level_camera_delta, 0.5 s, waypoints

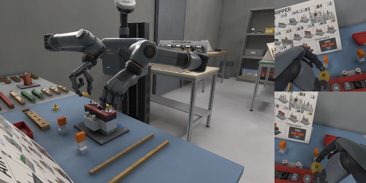R -223 228 703, 25 92 -30, -84 5 -53, 10, tips 16 29 123, 25 65 124, 6 45 64, -13 42 57. L -97 231 578, -30 93 23, 49 -6 87, 9, tips 16 -29 123, 25 -64 125, 6 -45 64, -14 -42 57. Base. Camera 375, 0 30 95, 100 0 0

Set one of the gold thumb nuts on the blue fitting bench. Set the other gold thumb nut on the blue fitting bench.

R440580506499506498490t503516496i499486495m500500500r500499500 L506565452500495499491t504484495i499517494m500500500r500501500 B500500500
